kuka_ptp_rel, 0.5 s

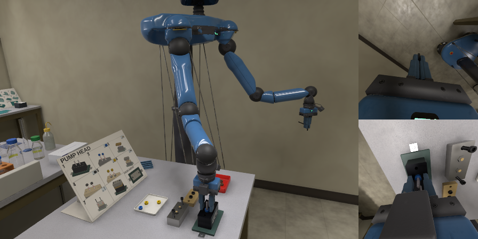R joints 34 28 53 0 -81 33, 503 -502 81, 0 0 -100, -92 -39 0, 28. L joints 31 26 73 0 -99 116, 520 480 177, 0 0 -100, -55 -84 0, 5. Torso joints 790. Base. Camera 1031 -1117 659, -71 66 -26, 69 73 -4

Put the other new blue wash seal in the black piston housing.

R: PTP_REL {A1 2.35, A2 -3.89, A3 15.59, A4 0.02, A5 -11.71, A6 -2.40}
L: PTP_REL {A1 -0.05, A2 -0.04, A3 0.12, A4 -0.02, A5 -0.07, A6 0.05}
L: GRIP(0.0)
